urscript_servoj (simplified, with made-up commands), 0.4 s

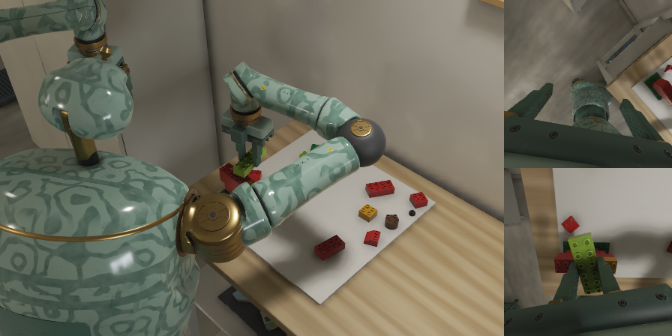R joints 126 51 -95 121 -113 112 52, 467 -206 901, 0 -1 -100, -31 -95 1, 30. L joints 149 34 -100 105 164 -116 108, 467 134 1037, 0 0 -100, 0 -100 0, 110. Torso joints 155. Base. Camera -535 -511 1822, 71 21 -67, 25 -97 -4
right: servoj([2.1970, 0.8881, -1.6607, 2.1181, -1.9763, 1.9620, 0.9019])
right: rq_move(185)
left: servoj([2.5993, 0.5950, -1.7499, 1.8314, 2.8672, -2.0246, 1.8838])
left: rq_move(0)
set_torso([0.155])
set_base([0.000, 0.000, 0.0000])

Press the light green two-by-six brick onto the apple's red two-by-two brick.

right: servoj([2.1053, 0.8241, -1.6098, 2.1620, -2.0062, 1.9359, 1.2855])
right: rq_move(255)
left: servoj([2.5993, 0.5957, -1.7495, 1.8322, 2.8666, -2.0241, 1.8836])
set_base([0.000, 0.000, -0.0002])
